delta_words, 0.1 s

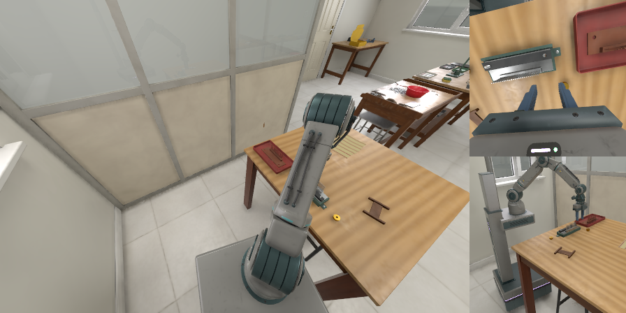R 414 633 563, -1 100 -1, -39 0 92, 44. Base. Camera 1514, 0 71 70, 100 0 0

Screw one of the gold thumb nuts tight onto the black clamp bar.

R right 8 away 26 ccw 28 B500500500
